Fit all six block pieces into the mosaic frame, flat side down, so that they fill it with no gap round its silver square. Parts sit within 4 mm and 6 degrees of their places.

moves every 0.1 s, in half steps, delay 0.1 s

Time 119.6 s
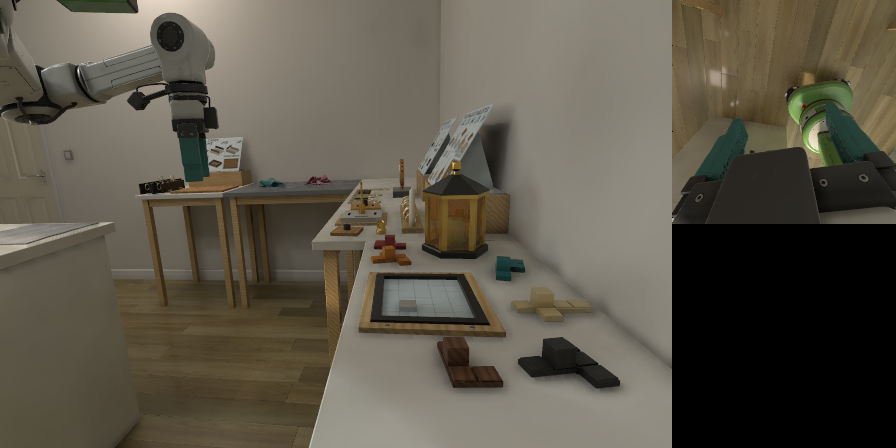C512 R436511420500600500522500403094e355468431

hold
B502501498
B506503494
B512507489
B518510484
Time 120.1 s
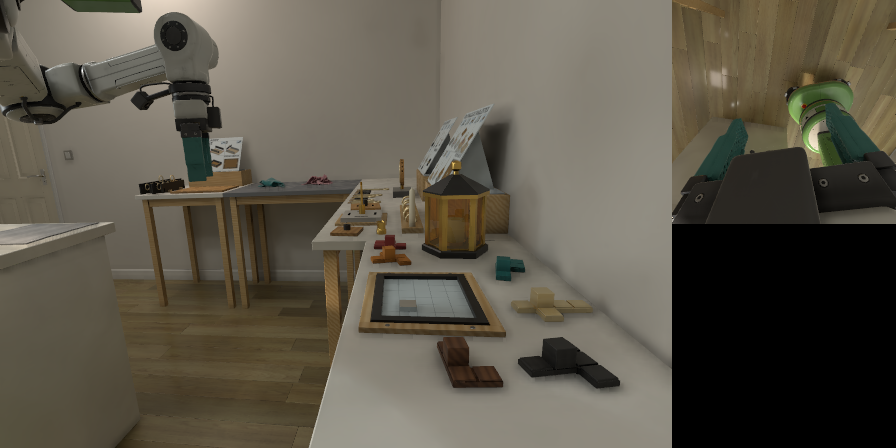C512 R439511419500600500521500402094e359468432

B523513479
B529516474
B533518470
B537519466
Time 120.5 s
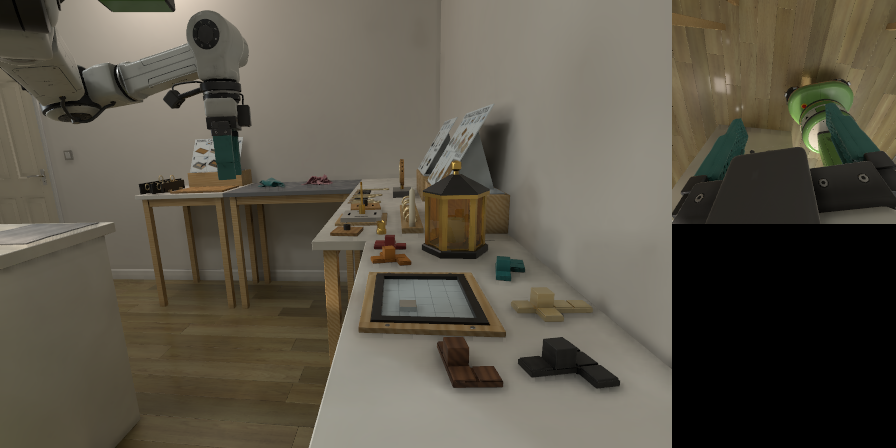C512 R456511420500600500513500401094e377468438

B540521463
B542522462
B543523461
B543523461
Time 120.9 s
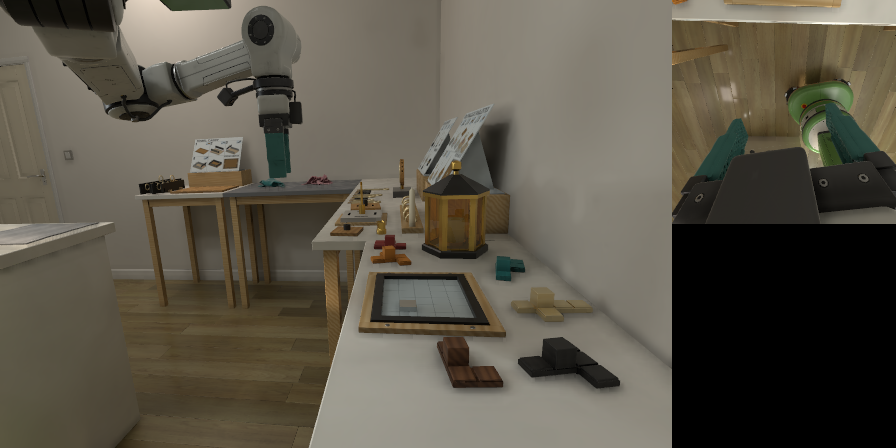C512 R481511416500600500502500400094e404468444

B543522462
B541521463
B538520465
B534519469
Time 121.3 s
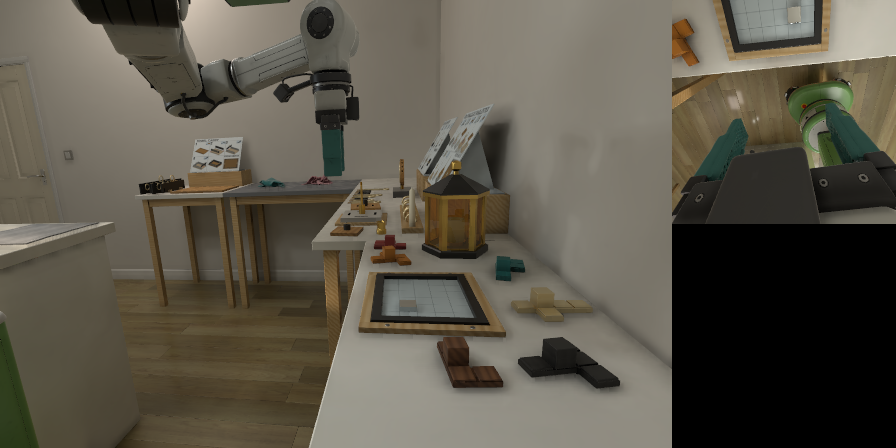C512 R504511411500600500491500400094e432468447

B529516473
B524513478
B519510483
B513507488
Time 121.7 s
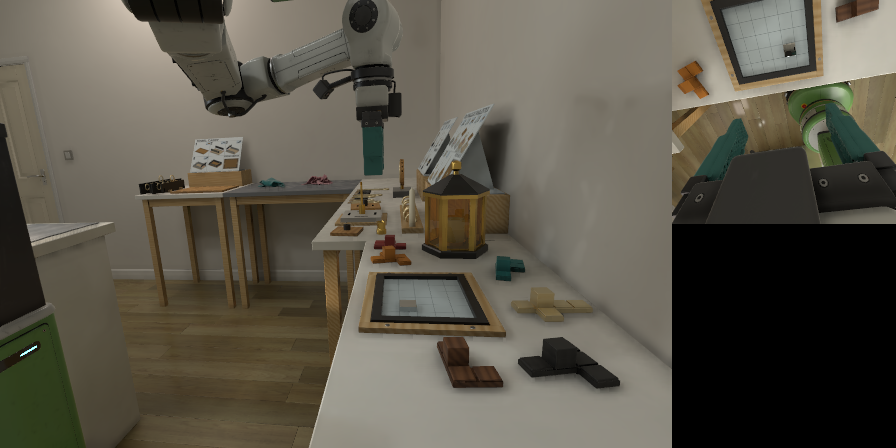C512 R519511406500600500484500401094e449468447

B507504494
hold
hold
R501502503500500500460
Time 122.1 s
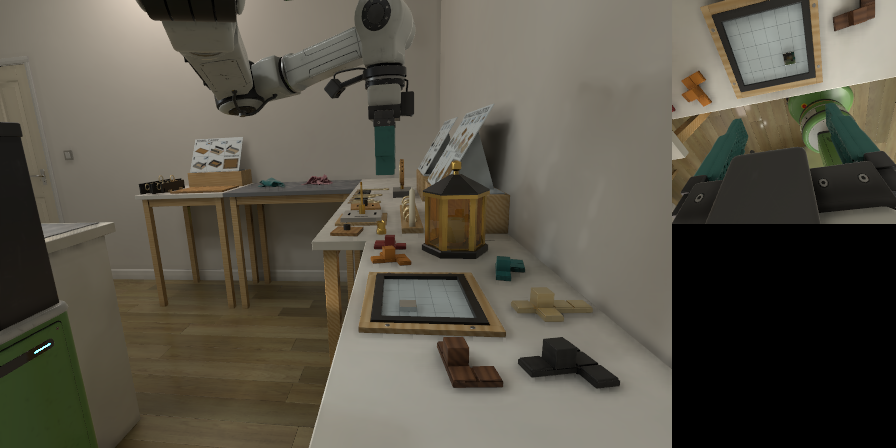C512 R521511405500600500483500402094e451468447

R503510525500500500460e486478501
R507522551500500500460e471470501
R511532579e467486496
R515540595e469508493
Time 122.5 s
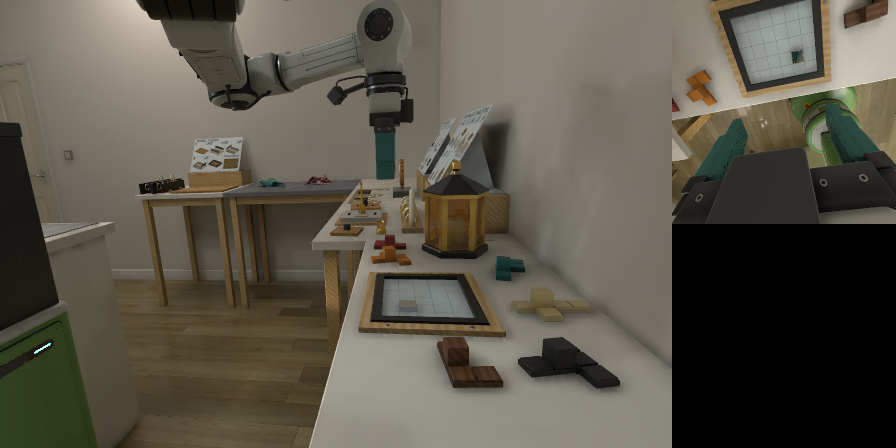C512 R522515415500600500483500402087e447465447

R517544604500500500460e478512494
R517546606
R517546606501502498500
R515546605
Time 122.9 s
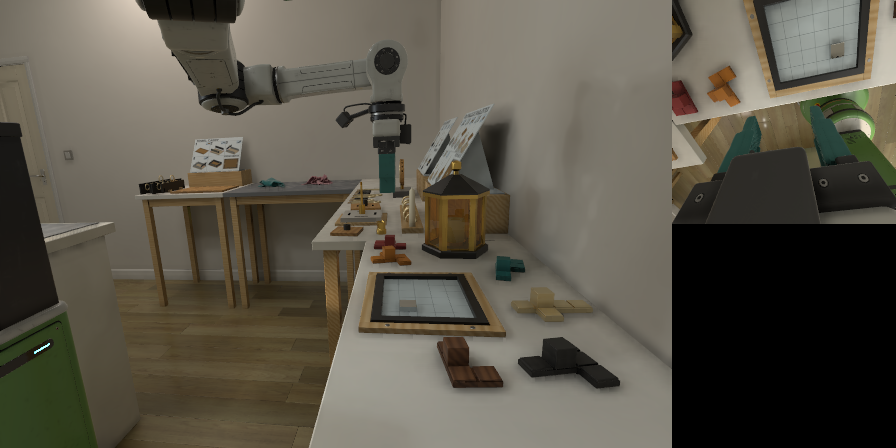C512 R526525437500600499482499402051e444468446

R515544605
R517544606
R517546606
R518546605
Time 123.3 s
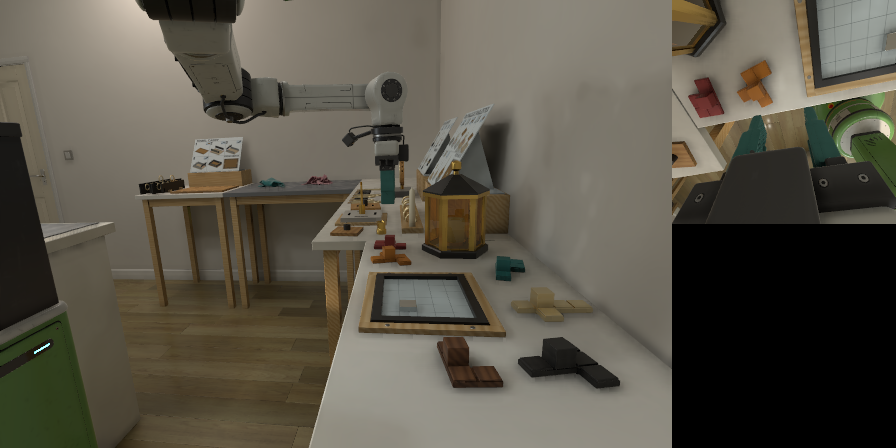C512 R529535459500600499482499402047e448472446

R518546605503502499500
R518544605
R518544605
R518544602
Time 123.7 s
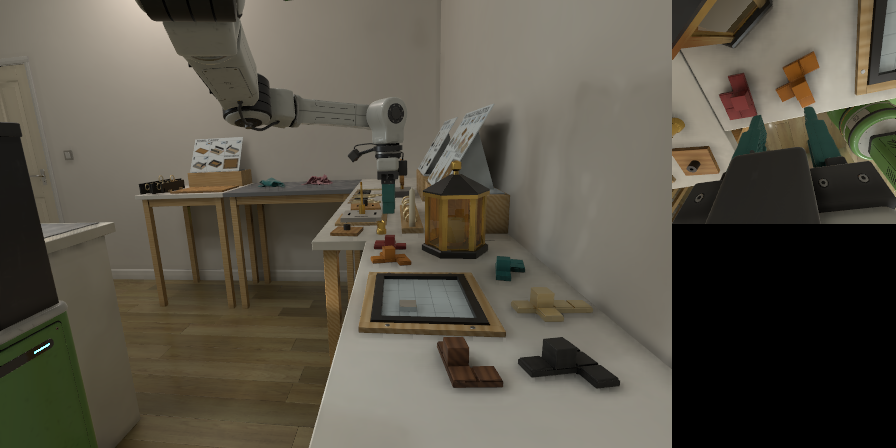C512 R533544481500600499481499402047e459475446

R516536585
R512526561
R506514532
hold
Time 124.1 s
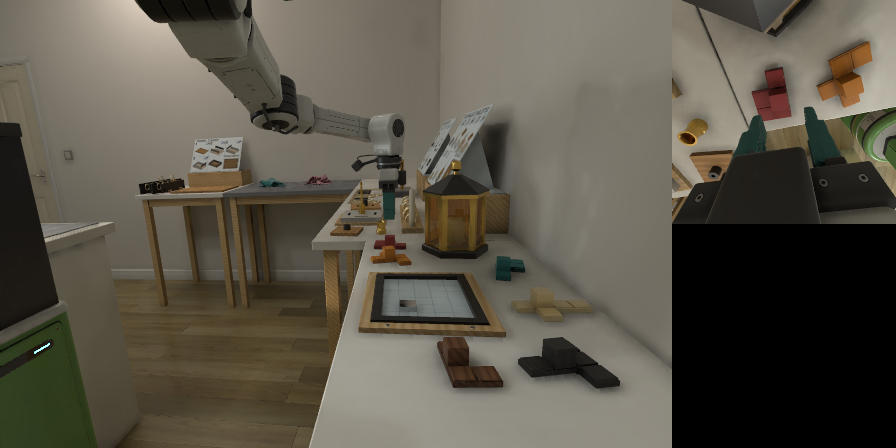C512 R535550495500600499481499402047e470476445

hold
R503498499
hold
R502512501
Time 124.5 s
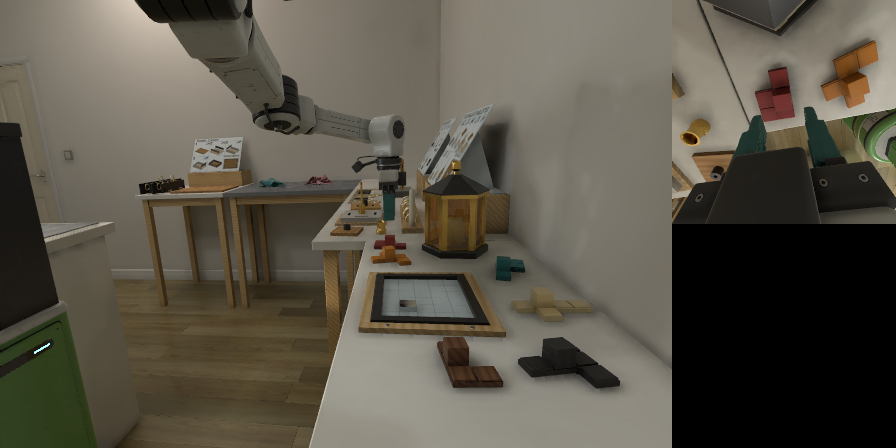C512 R535550495500600500481500402047e470477445

R501538503e515512495
R500560500e521522492
R500566500500502500500
R500560500
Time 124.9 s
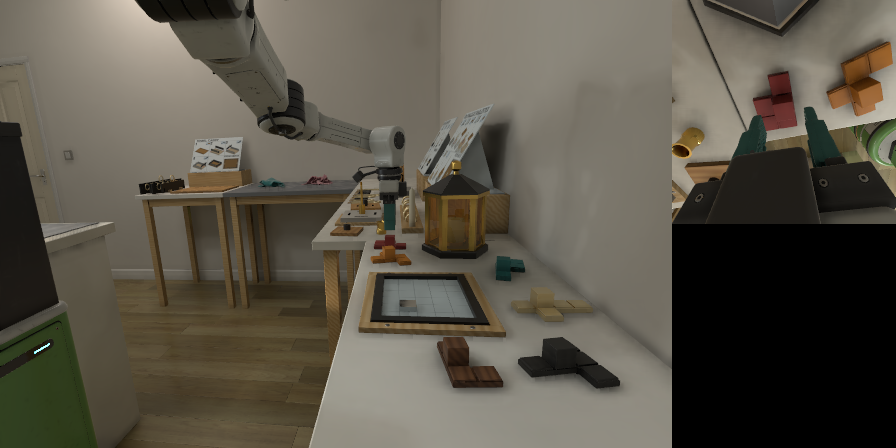C512 R535561495500600500480500402047e474481444

R500548500
R500532500
hold
R500502500
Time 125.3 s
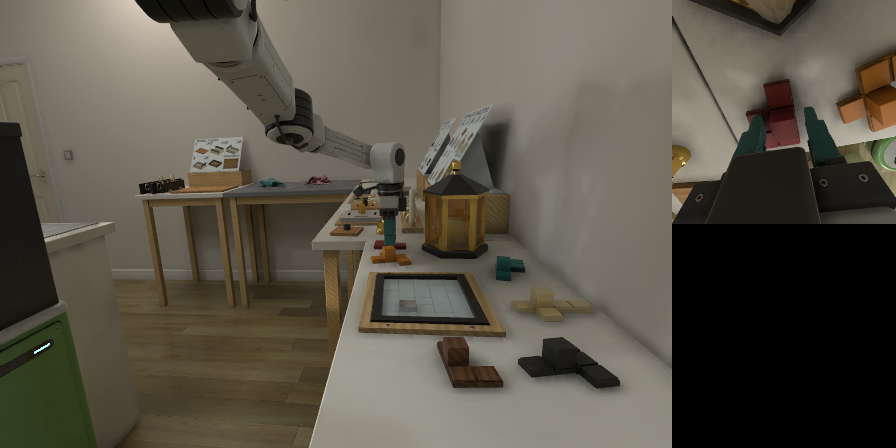C512 R535568495500600500480500402047e477484442

hold
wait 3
R500498500
R501498498
hold
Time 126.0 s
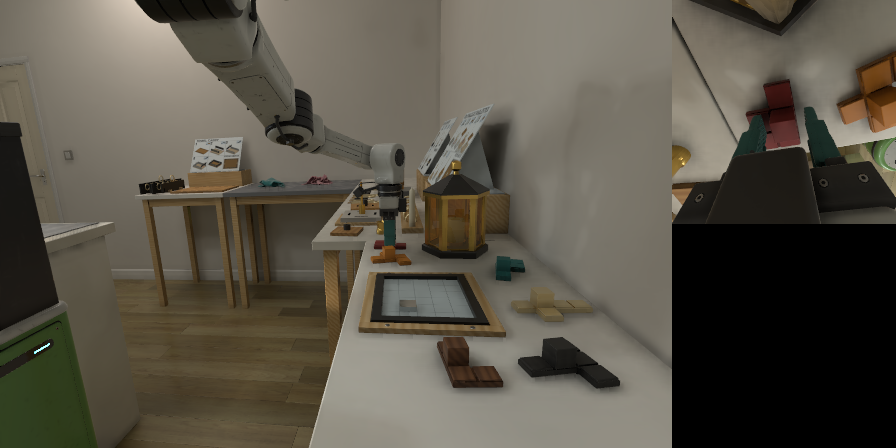C512 R535568495500600500480500402047e477484442

R500498500
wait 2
R500500500500500500460
R500500500500500500460
R501500498500500500460
hold
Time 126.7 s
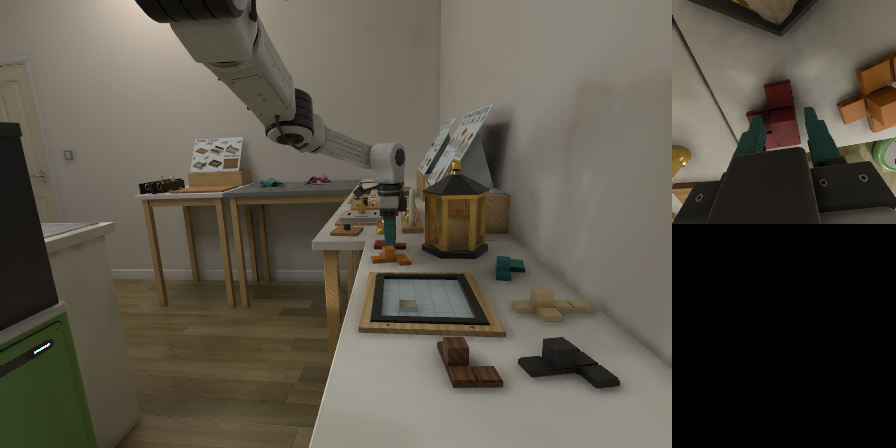C512 R535568495500600500480500402044e477484442

R500500500500500500460
R499498502500500500465
R500498500
hold
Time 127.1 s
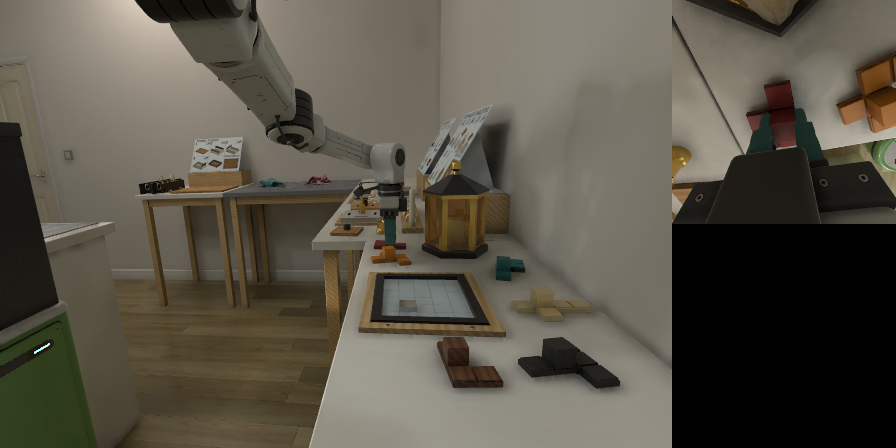C512 R535568495500600500480500402026e477484442

hold
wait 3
R498472499
R499444495500496500500
R497424475500486500500
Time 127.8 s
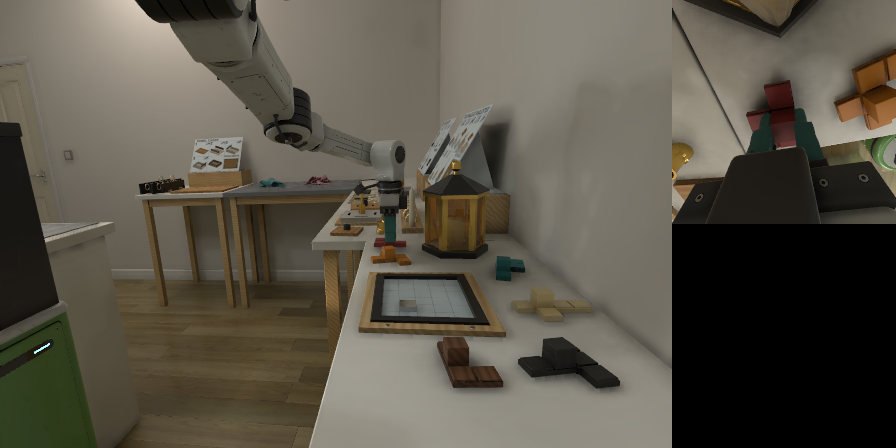C512 R535562495500600500481500402026e474482443

R494424447498474499500e434470516
R492440420498466499500e428478510
R490462400497460501500
R491484387497454501500
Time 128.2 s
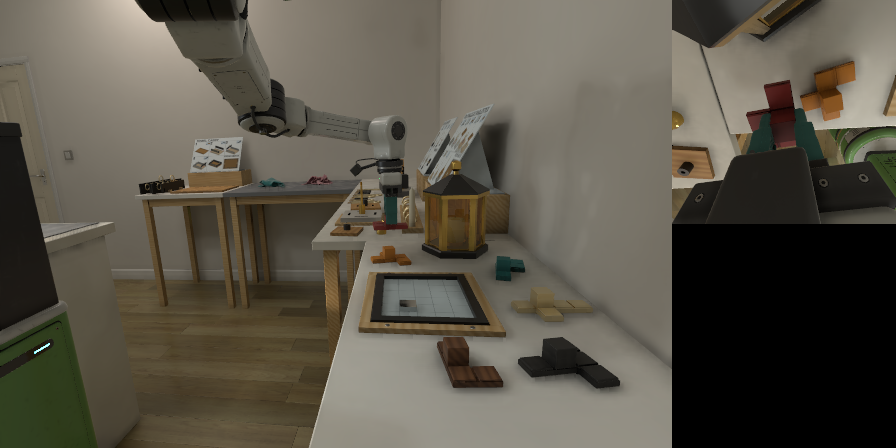C512 R534550480501600501504501400026e460478445

R490494386497450501500
R495498385497446501500e465522488
R500500385499444502500e477522488
R504502385499442502500e489530487
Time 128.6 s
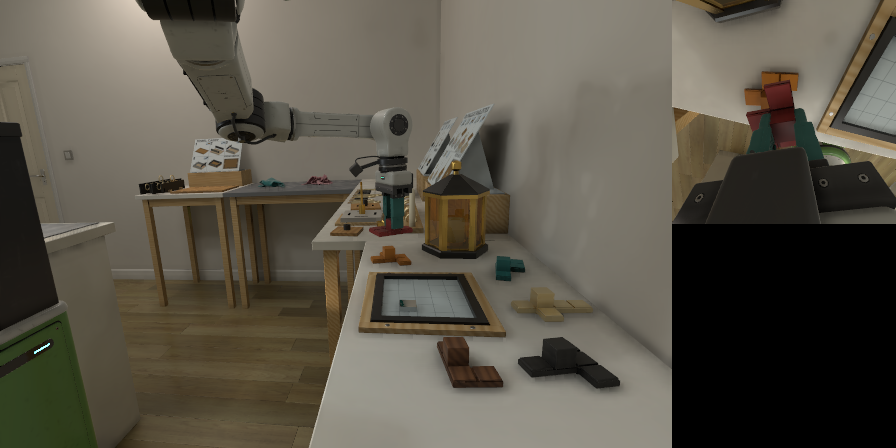C512 R533549457500600501540501409026e451482443

R511502385497442501500e499536486
R518500389498442499500e513538487
R524500391500442500500e527540486
R532500390500444500500e540542484
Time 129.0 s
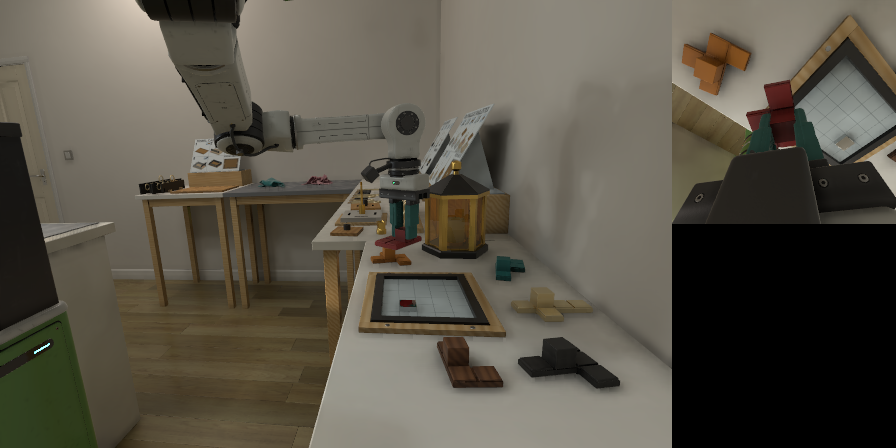C512 R536549433500600501574500433026e453490440

R538498392497446501500e551542482
R540500396498448499500e557544479
R542502397500452500500e564544476
R543506395500458500500e573526484
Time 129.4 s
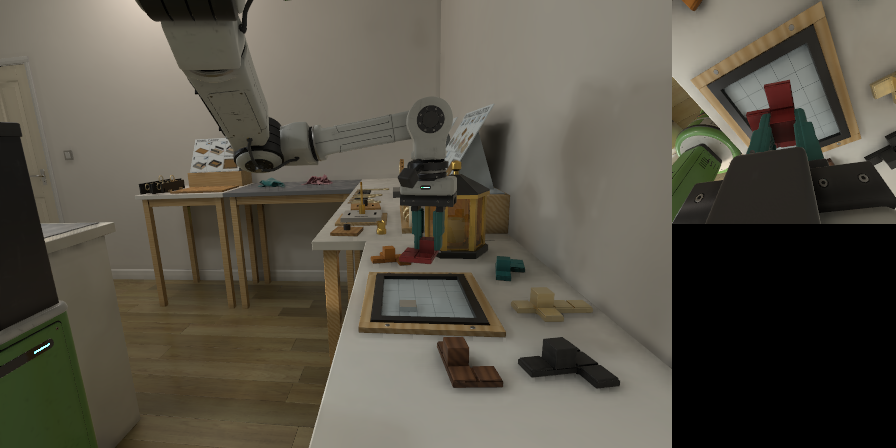C512 R544549411500600500594500465026e465499435

R541510401500466500500e573510488
R529522429500476500500e553512486
R517530457498486499500e527520483
R507522481498494499500
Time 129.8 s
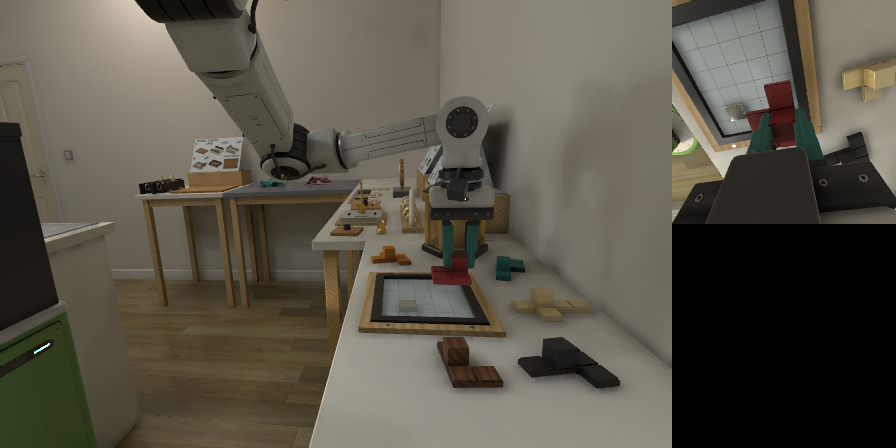C512 R550554396500600500598500483026e476502432

hold
hold
hold
R501518503
R502536504500498500500
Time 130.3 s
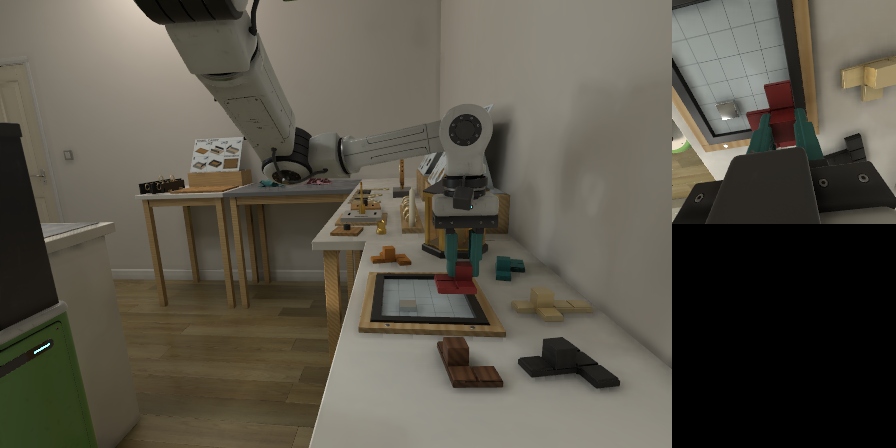C512 R551555395500600500599500483026e476504431

R501540503
R500532500
R500524500
R500518500
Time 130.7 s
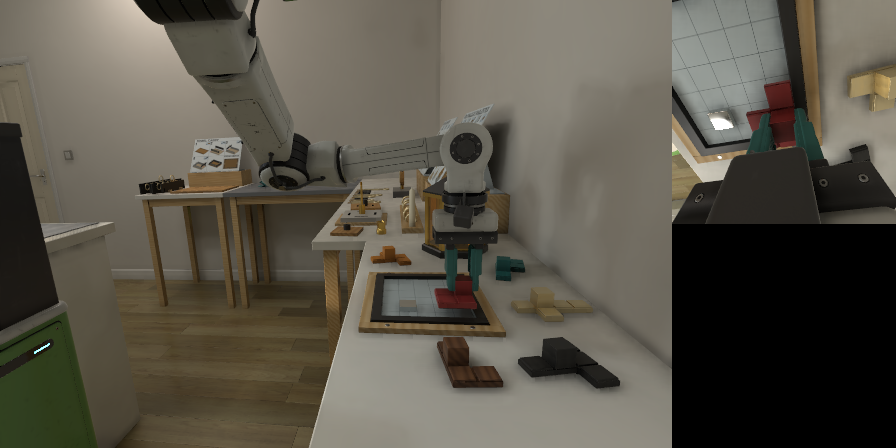C512 R551563395500600500599500484026e475507429

R500514500
R500510500
R499508502
R500508500
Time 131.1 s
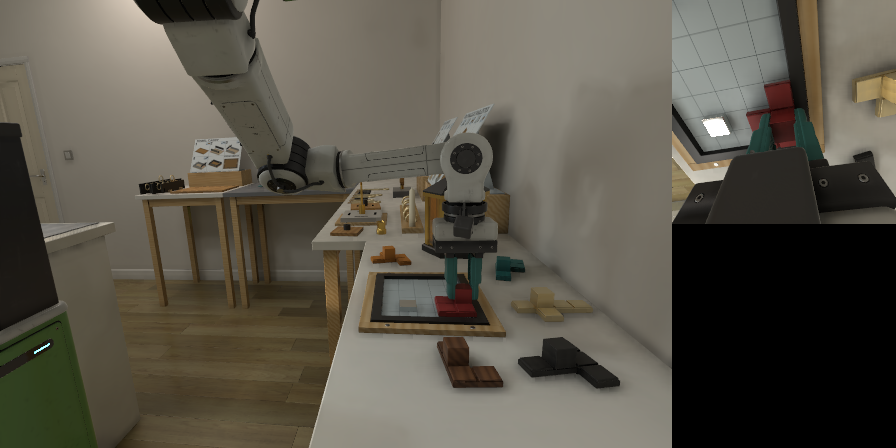C512 R551565395500600500599500484026e475507429

R500504500
hold
hold
hold
R500500500500500500521
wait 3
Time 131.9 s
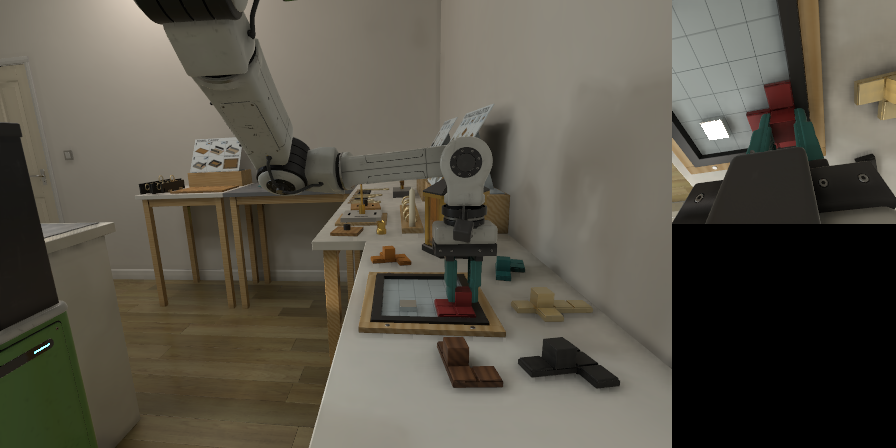C512 R551566395500600500599500484026e475508429

hold
hold
hold
hold
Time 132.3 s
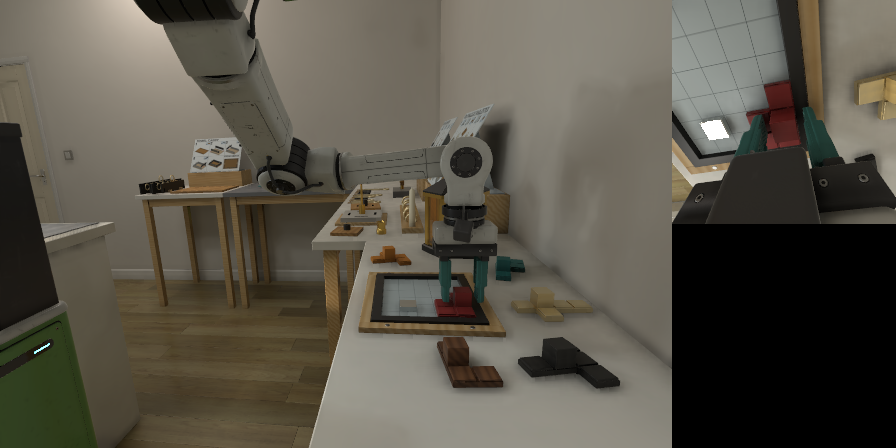C512 R551566395500600500599500484047e475508429

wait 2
R500474500
R503448499e512476514
R522430499
R546428498
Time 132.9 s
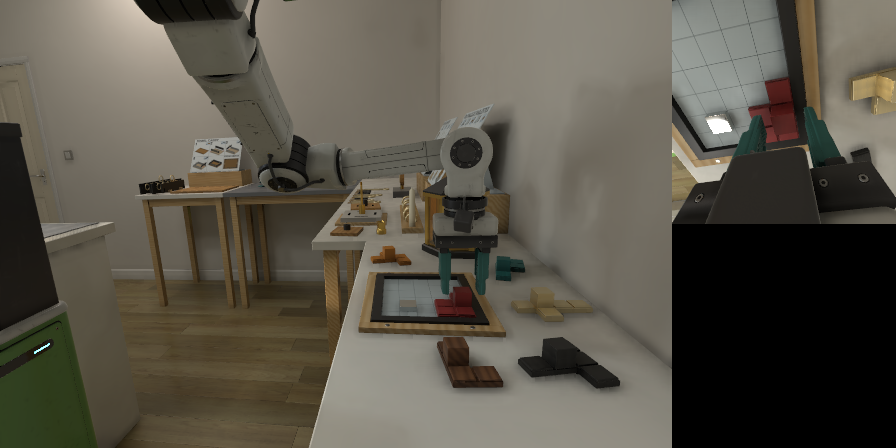C512 R551559395500600500599500484047e478504431

R573448495500498500500
R593472493e593474489
R603492492500498500500e599474480
R602498494500498500500e592476476
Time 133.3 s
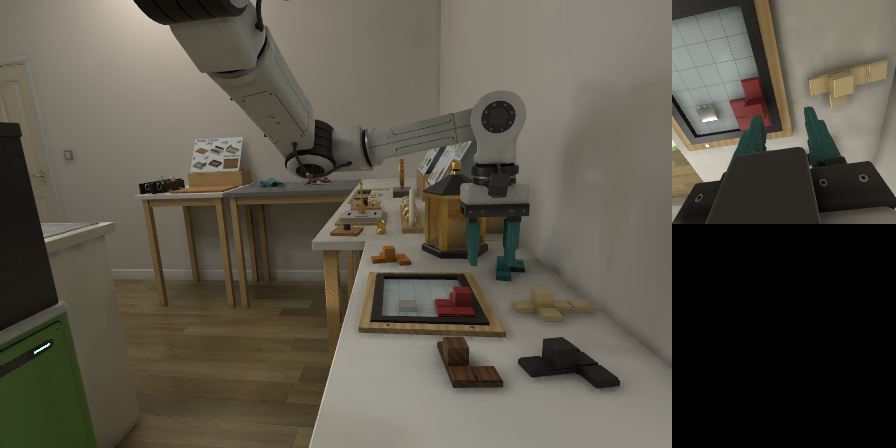C512 R568550394500600500599500485047e496498429

R583500494e574482475
R561500495501498498500e552486480
R533500499
hold
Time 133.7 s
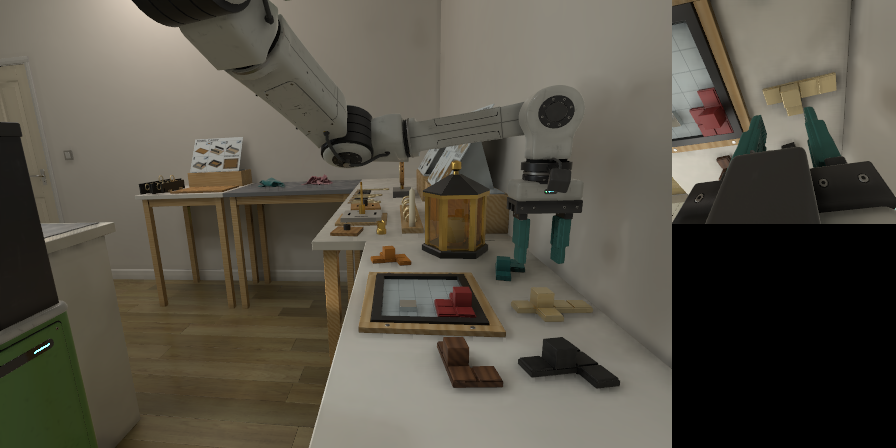C512 R583550393500600500599500487047e508495425

hold
hold
hold
hold
R502526501500496500500
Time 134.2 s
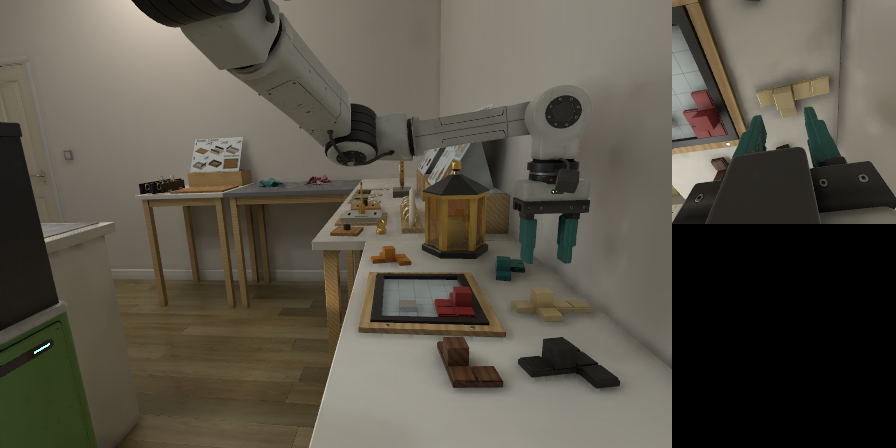C512 R584550393500600500599500487047e507495425

R503554502500492500500
R502568501
R502564501
R500554500500498500500
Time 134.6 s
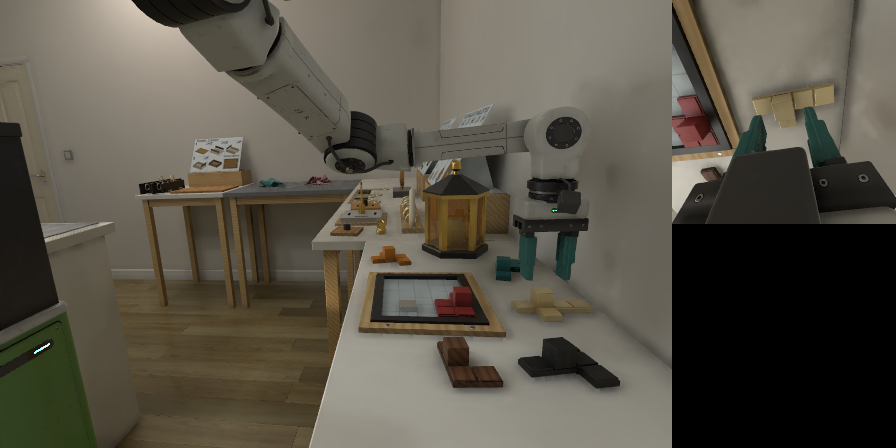C512 R584561393500600500600500490047e507501421

R500542500e498510492
R499522502
hold
hold
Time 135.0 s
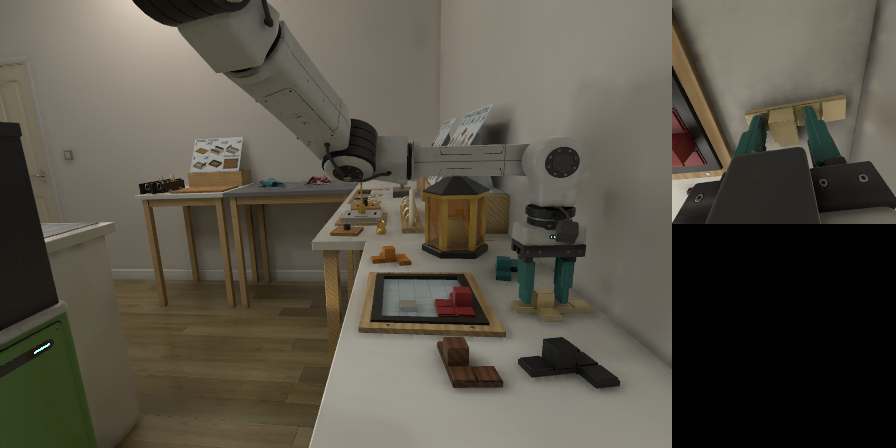C512 R584568394500600500600500491047e506502420

hold
R500498500500500500460
R500498500500500500460
R500500500500500500460
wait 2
R500498500500500500463
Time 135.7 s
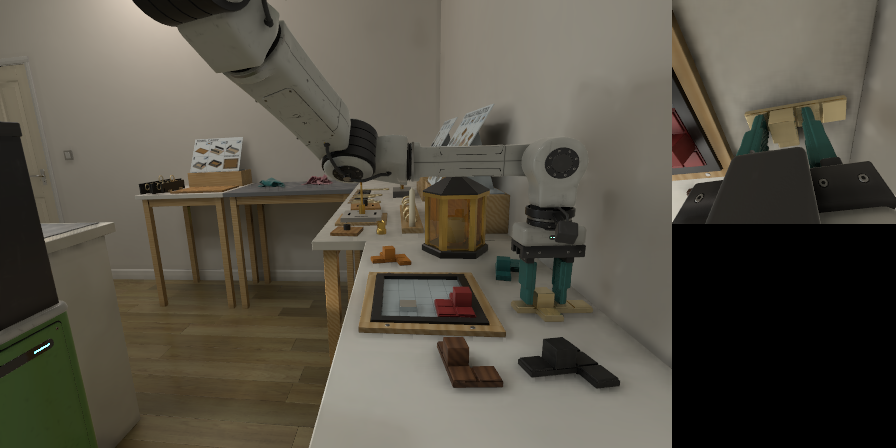C512 R585568394500600500600500491032e506502420

hold
hold
hold
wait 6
R498474499
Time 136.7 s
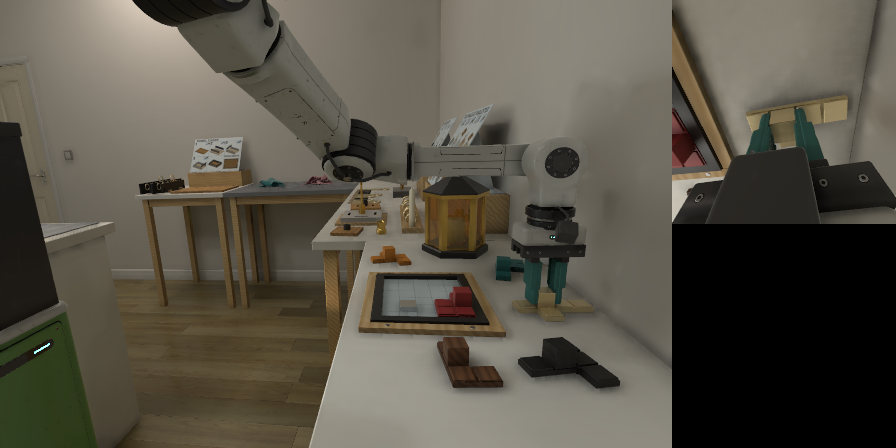C512 R585568394500600500600500491026e506502420

R497448501
R483428513500502500500
R462426524
R441440539500502500500e445482544
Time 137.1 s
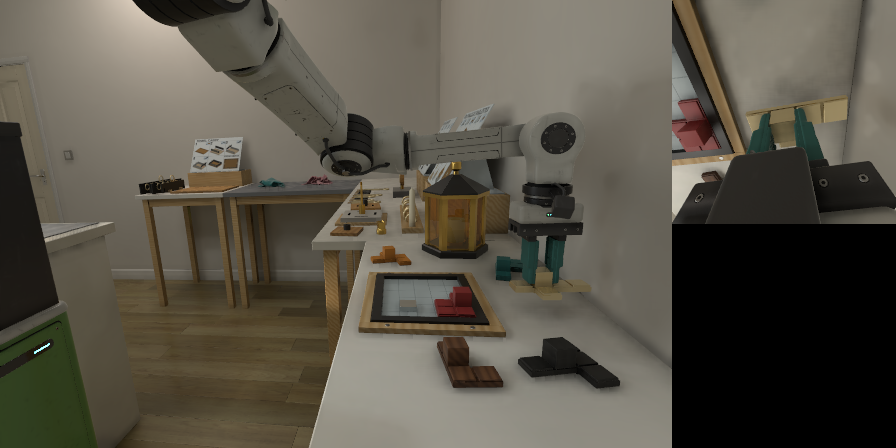C512 R581555396500600500599500490026e503499425

R426460549500502500500e428488545
R415480556499504502500e413496539
R414490557499504502500e407502530
R414496557499504502500e406502524
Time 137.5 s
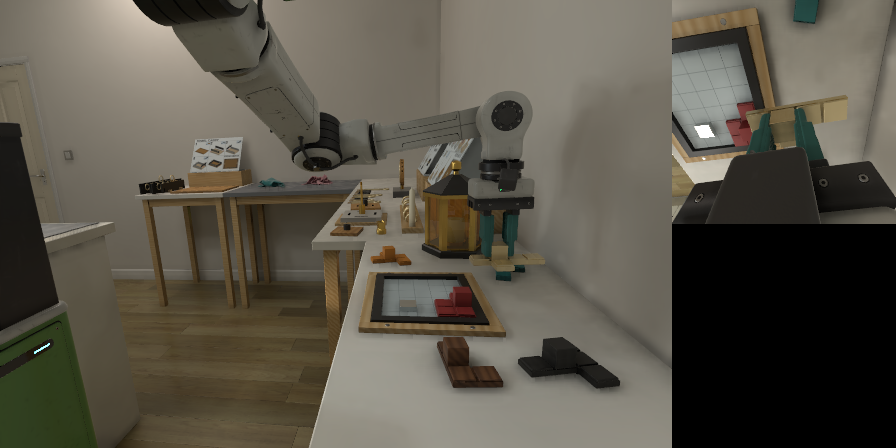C512 R565550407501600500599499488026e486498433

R412500556499504502500e404500519
R411502558e403498513
R413502559502504501500e403496509
R414506557e406496504
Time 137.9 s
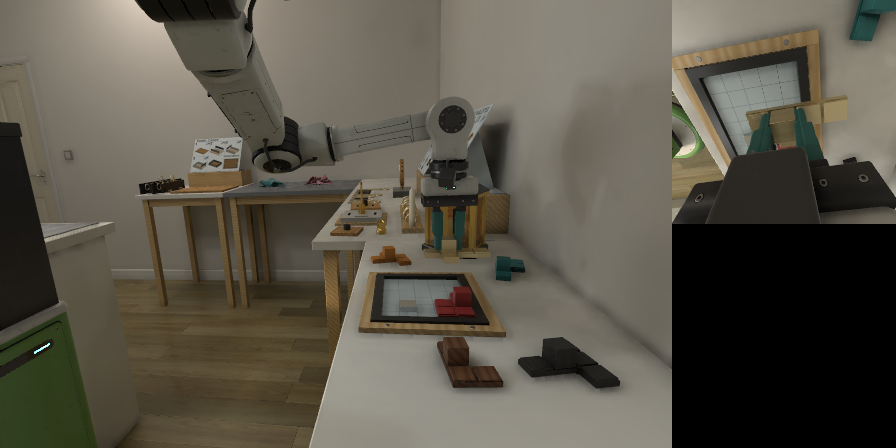C512 R546550419501600500599499485026e465497436

R418512553499502502500e412496498
R441522539
R465528523
R486522508
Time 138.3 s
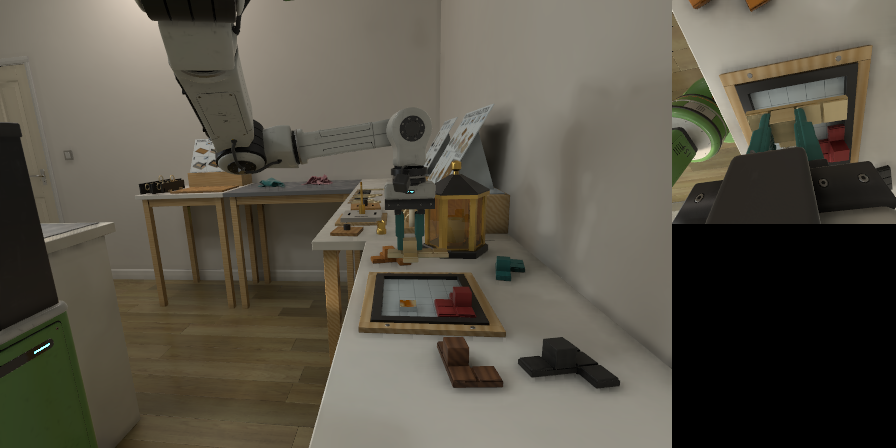C512 R534554428500600499599500484026e451498435

hold
hold
hold
R500516500
R500534500
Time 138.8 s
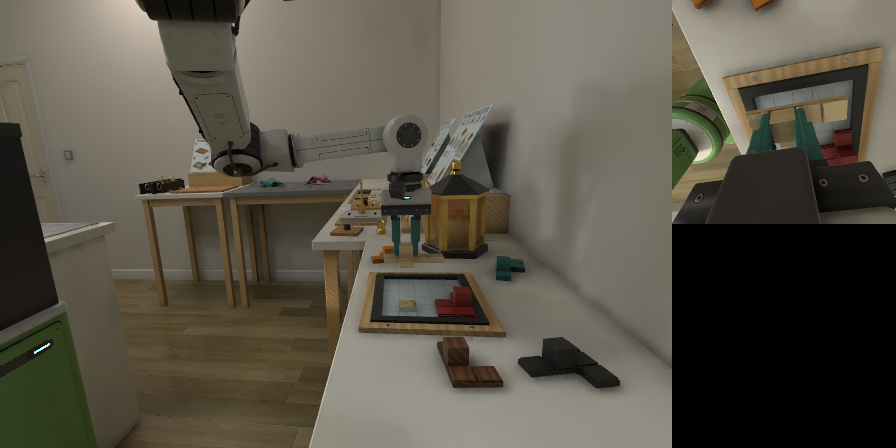C512 R533555428500600500599500484026e451499435

R500540500
R500532500
R498524499
R498518499
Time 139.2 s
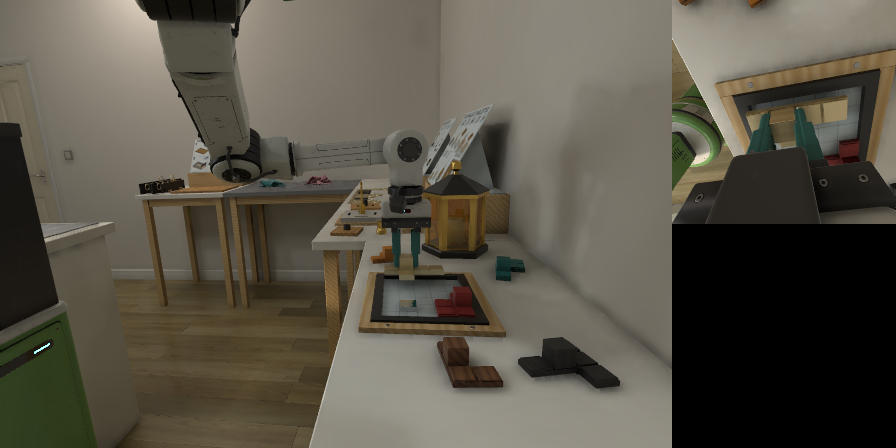C512 R533563428500600500599500484026e451502432

R500514500
R500510500
R500508500
R500506500
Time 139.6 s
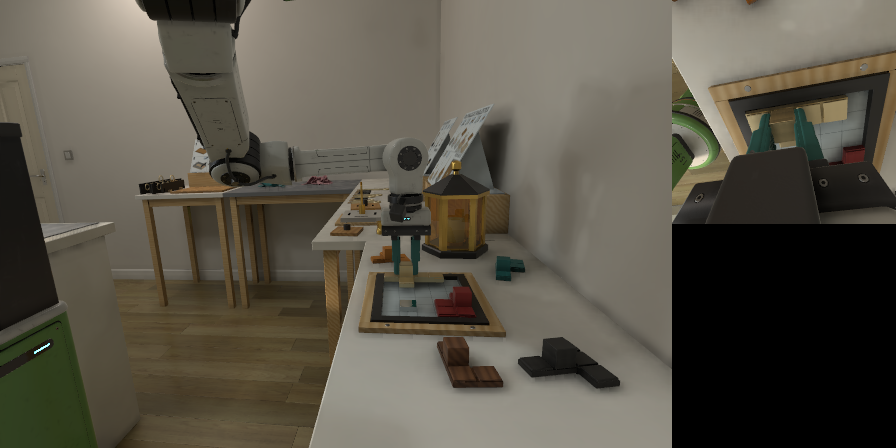C512 R533566428500600500599500484026e451503432

hold
hold
hold
R500500500500500500521
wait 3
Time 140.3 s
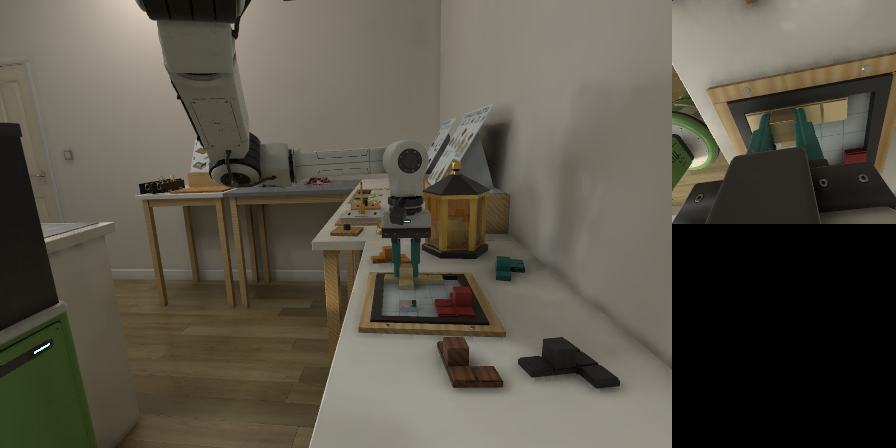C512 R533567428500600500599500484026e451503432

hold
hold
hold
hold
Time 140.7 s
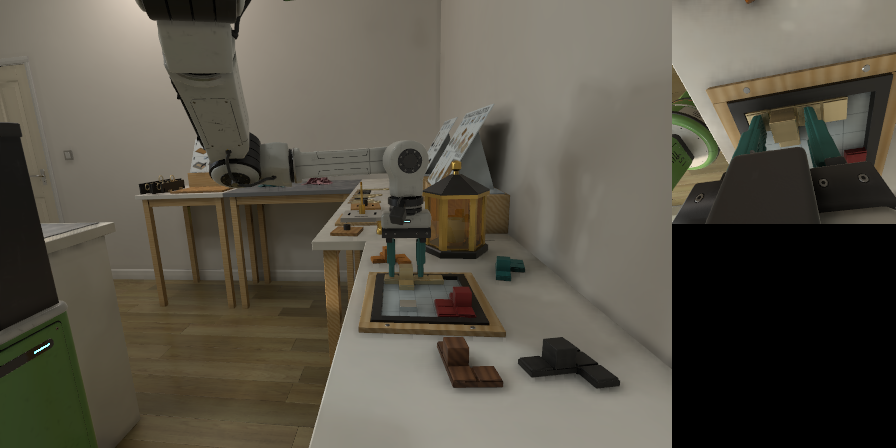C512 R533567428500600500599500484047e451503432

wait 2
R500476500e499486509
R499452502e500476516
R499432518500496500500e497468520
R497430536500492500500e496466521
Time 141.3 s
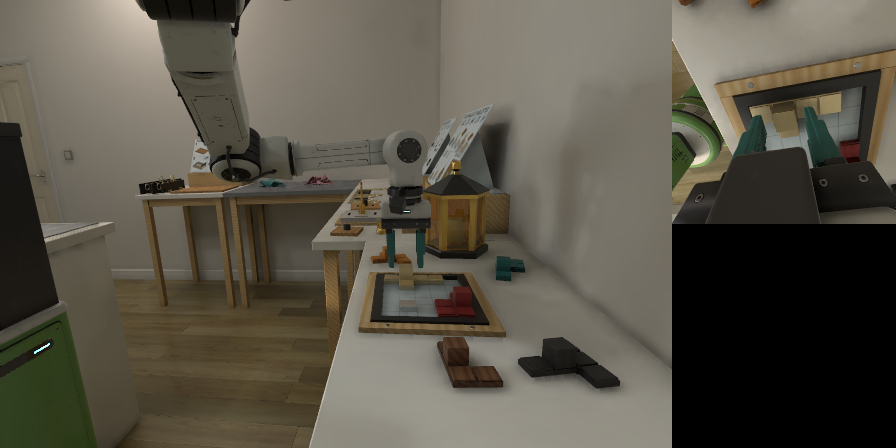C512 R533558429500600500599500485047e450499434

R495446562500488500500
R494470583500484500500
R492486594500482500500
R491494595500482500500
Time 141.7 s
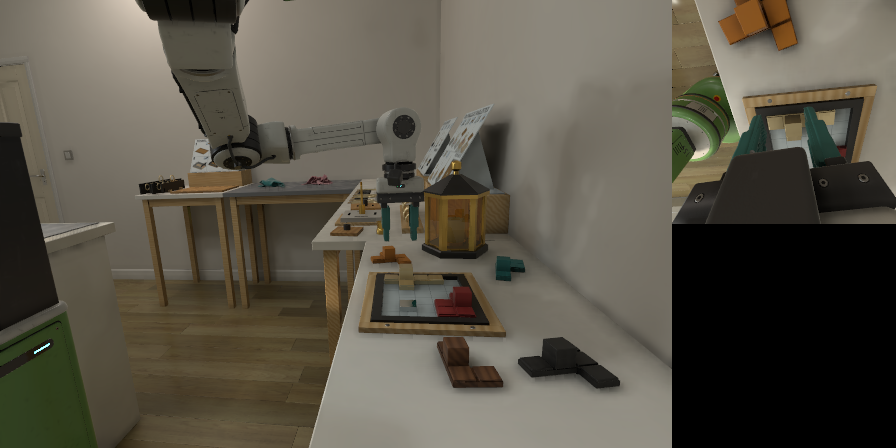C512 R532550445500600500600500496047e450494437

R491498595500482500500e506478513
R493498592503484499500
R495498577503488499500
R495500555500492500500
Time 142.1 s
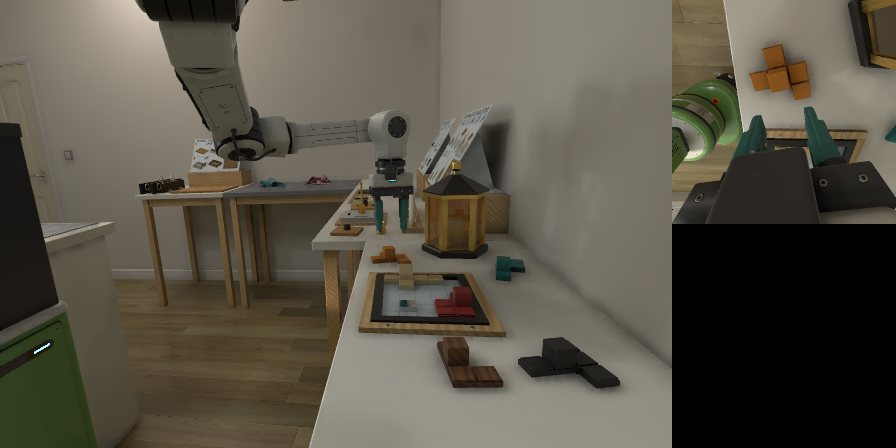C512 R531550464500600500600500507047e452490439

R497500531
hold
R501500498503500499500
hold
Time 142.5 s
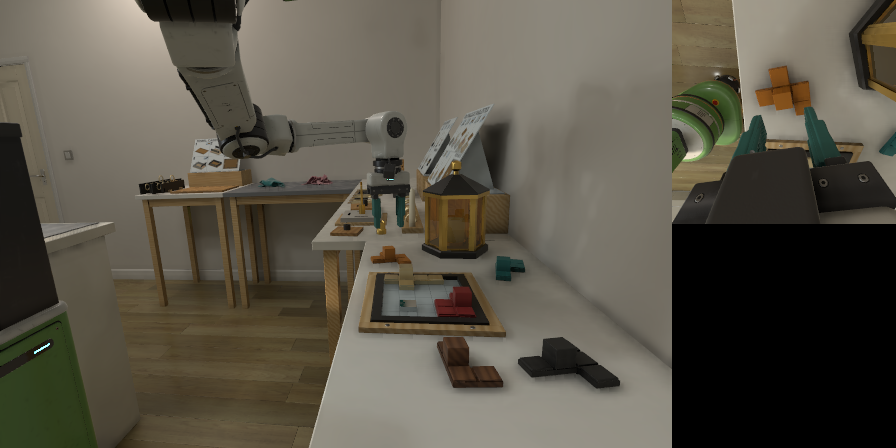C512 R530550468500600500600500509047e452490440

hold
R499526502
R499554502
R500568500e510526487
